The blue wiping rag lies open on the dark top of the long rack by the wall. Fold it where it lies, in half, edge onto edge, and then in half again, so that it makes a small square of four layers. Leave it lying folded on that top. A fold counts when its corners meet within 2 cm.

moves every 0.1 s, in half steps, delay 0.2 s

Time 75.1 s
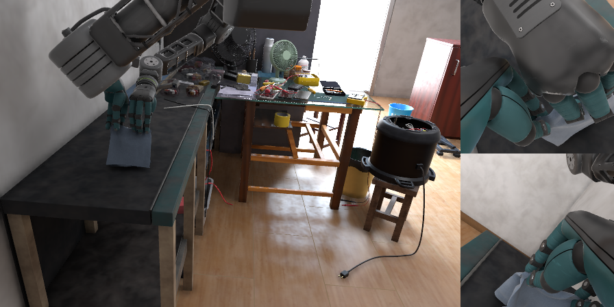C525 R444591482501588453501453412000t514539625i522551626m504551626r487547622e490528593 L425592483501588452501452412000t517466624i522452625m506454625r488453621e443528399

R502550549 L500550548
R499550550 L499548550
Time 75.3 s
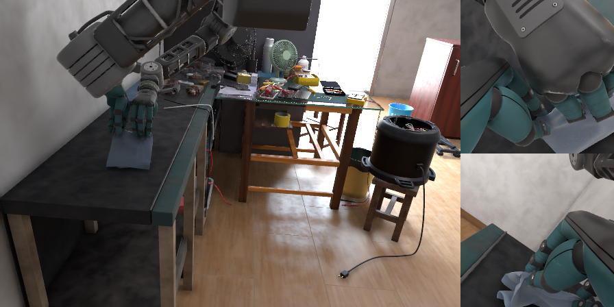C525 R444596487501588453501453412000t514539625i522551626m504551626r487547622e493529594 L424597488501588452501452412000t517466624i522451625m506454625r488453621e444530405

R500544546 L500544546
R501534536 L499534538
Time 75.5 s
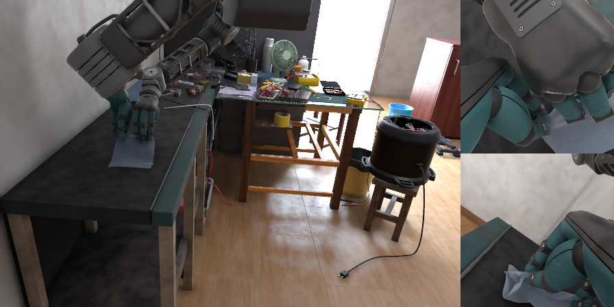C525 R444601492501588453501453412000t514539625i522551626m504551626r487547622e495530594 L425603493501588452501452412000t517466624i522451625m506454625r488453621e445531411

R501522522 L499522524
R499510510
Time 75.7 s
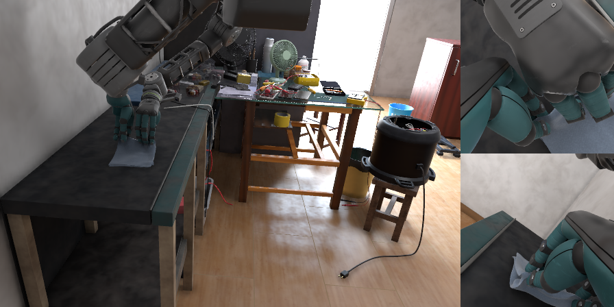C525 R444606497501588453501453412000t514539625i522551626m504551626r487547622e497530593 L425608499501588452501452412000t517466624i522451625m506454625r488453621e446532417

hold
hold
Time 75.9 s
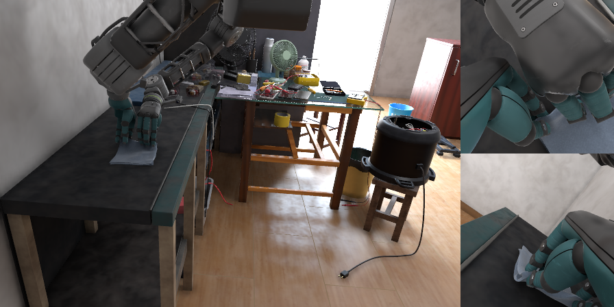C525 R444608500501588453501453412000t514539625i522551626m504551626r487548622e498531593 L425610501501588452501452412000t517466624i522451625m506454625r488453621e447533421

L500500500
R500500500498500500500t504526489i497484493m501493496r500501500 Lt501477491i498514494m499505497r500499501
